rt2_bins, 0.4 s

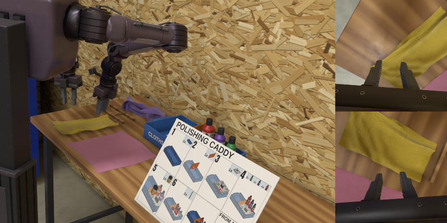R 379 -88 95, 2 21 -98, 99 -11 0, 33. L 389 72 93, -2 -8 -100, 5 -100 8, 36. Base. Camera -1156 -913 846, 87 30 -39, 36 -93 8

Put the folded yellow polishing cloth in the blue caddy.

0 119 131 126 132 128 102 166 134 118 126 130 134 180 171 128 128 128
